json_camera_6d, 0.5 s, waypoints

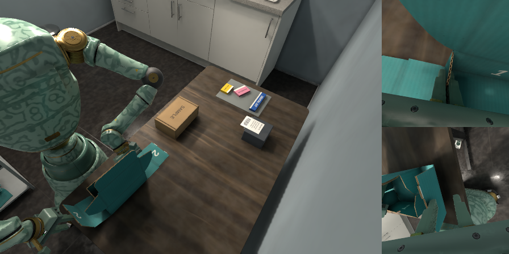R -439 340 799, 28 24 93, -56 83 -5, 29. L -220 198 989, 53 80 29, -62 60 -51, 2. Base. Camera 945, 4 -61 -79
{"right": {"position": [-0.439, 0.340, 0.799], "rotation": [0.780, 0.505, -0.369, -0.558, 0.828, -0.047], "gripper": 0.029}, "left": {"position": [-0.220, 0.198, 0.989], "rotation": [0.579, -0.084, -0.811, -0.623, 0.597, -0.506], "gripper": 0.002}, "base": [0.000, 0.000, 0.000]}

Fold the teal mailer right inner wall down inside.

{"right": {"position": [-0.406, 0.304, 0.813], "rotation": [0.779, 0.507, -0.368, -0.541, 0.841, 0.013], "gripper": 0.070}, "left": {"position": [-0.218, 0.206, 0.997], "rotation": [0.577, -0.092, -0.811, -0.620, 0.597, -0.509], "gripper": 0.000}, "base": [0.000, 0.000, -0.001]}
